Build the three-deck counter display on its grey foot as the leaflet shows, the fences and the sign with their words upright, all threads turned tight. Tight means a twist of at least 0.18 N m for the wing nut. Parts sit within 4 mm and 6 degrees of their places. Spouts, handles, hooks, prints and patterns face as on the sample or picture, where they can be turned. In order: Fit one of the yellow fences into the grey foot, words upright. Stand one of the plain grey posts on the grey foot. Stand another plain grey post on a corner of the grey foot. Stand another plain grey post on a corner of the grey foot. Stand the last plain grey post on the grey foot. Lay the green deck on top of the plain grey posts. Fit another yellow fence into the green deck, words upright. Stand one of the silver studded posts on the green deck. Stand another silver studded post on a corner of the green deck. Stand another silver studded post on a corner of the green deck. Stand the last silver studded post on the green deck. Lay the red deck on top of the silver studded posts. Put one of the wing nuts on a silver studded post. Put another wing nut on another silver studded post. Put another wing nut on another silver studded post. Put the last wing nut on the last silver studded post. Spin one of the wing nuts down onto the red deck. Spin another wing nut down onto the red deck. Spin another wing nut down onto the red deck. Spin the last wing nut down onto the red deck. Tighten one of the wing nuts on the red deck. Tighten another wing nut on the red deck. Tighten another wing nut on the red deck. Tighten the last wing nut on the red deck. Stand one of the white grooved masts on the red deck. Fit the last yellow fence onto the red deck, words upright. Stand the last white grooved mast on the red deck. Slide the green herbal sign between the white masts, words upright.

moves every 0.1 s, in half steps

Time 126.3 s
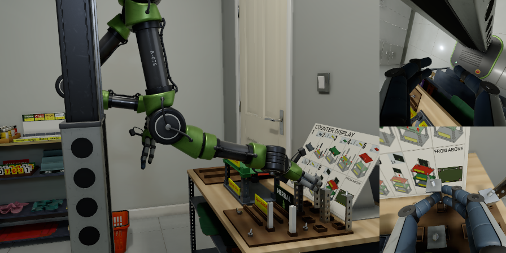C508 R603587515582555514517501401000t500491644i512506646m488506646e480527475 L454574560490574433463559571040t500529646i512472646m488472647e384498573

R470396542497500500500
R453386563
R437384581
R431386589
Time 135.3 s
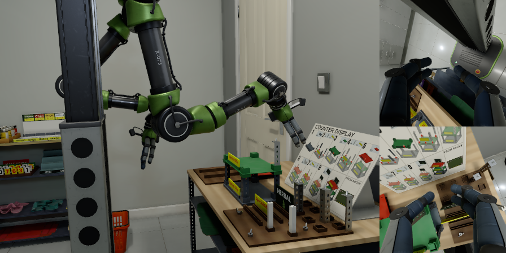C508 R593552524544590503490508401030t500476646i512523646m488522647e487525479 L454574560490574433463559571040t500529646i512472646m488472647e384498573

R567568369504546569500
R559576378505542563500
R545584400505536550500
R529584428502526534500
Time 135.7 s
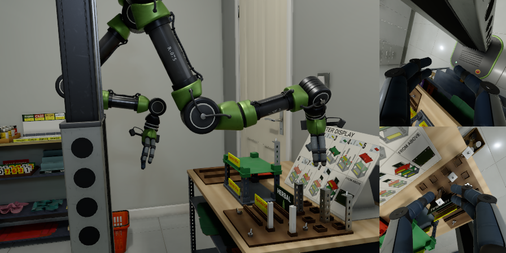C508 R603565503507600500464503407030t500476646i512523646m488522647e507520477 L454574560490574433463559571040t500529646i512472646m488472647e384498573

R514574460499514518500
R503554485
R497530497
hold
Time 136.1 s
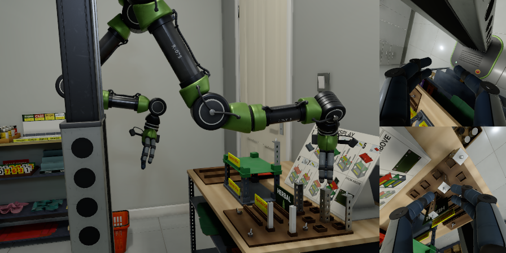C508 R604576498499600500458500409030t500476646i512523646m488522647e511518476 L454574560490574433463559571040t500529646i512472646m488472647e384498573

hold
hold
hold
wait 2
R497496500
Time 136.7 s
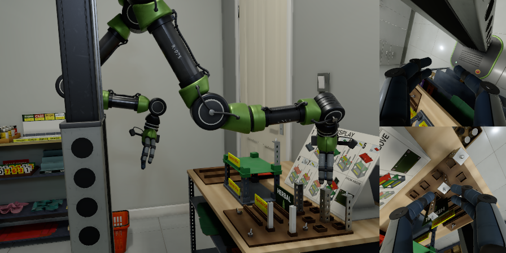C508 R604576498499600500458499409030t500476646i512523646m488522647e511518476 L454574560490574433463559571040t500529646i512472646m488472647e384498573

hold
hold
hold
R498508501502502499500
R497520503500502497500
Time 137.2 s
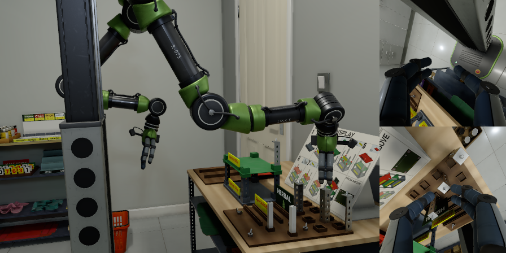C508 R604576498499600500458500409030t500476646i512523646m488522647e511518476 L454574560490574433463559571040t500529646i512472646m488472647e384498573

R497538503
R498550501
R498556501
R498556501t500505500i500497501m500496500
